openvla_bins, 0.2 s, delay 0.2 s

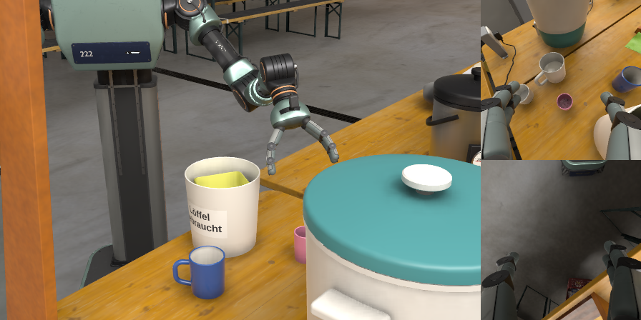R -588 62 1347, 1 91 41, 100 -3 5, 126, tips 0 -75 146, 12 74 147, -12 74 147. L 137 4 1314, 22 92 -33, -98 21 -7, 125, tips 0 71 145, 12 -70 146, -12 -71 146. Camera 771, -1 -91 -40

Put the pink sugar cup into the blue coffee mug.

128 142 134 128 128 128 255 128 128 128 128 128 128 128 128 128 128 141 134 128 128 128 253 128 128 128 128 128 128 128 128 128
